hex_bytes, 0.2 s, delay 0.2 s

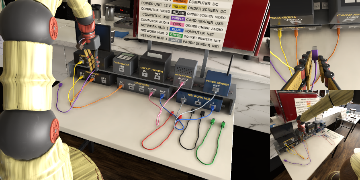R -198 513 1100, 6 98 17, 93 1 -37, 16. Base. Camera 682, 2 51 86, 100 -3 0

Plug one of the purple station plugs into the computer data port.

82BA4F80B800800800FFF800800800
